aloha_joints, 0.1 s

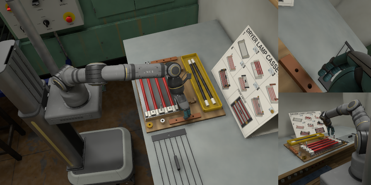R joints 41 57 52 70 -81 75 98, 588 -203 61, -1 1 -100, 21 -98 -2, 32, tips 12 17 105, 20 62 106, 6 62 106. Torso joints 520. Base. Camera 460 -816 1009, -6 63 -78, 99 -8 -13
[0.723, 0.990, 0.910, 1.217, -1.418, 1.306, 1.707, 0.39, 0.012, 0.017, 0.105, 0.020, 0.062, 0.106, 0.006, 0.062, 0.106, 0.520, 0.000, 0.000, 0.000]

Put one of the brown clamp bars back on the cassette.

[0.672, 1.049, 0.871, 1.143, -1.436, 1.344, 1.780, 0.39, 0.012, 0.017, 0.105, 0.020, 0.062, 0.106, 0.006, 0.062, 0.106, 0.520, 0.000, 0.000, 0.000]
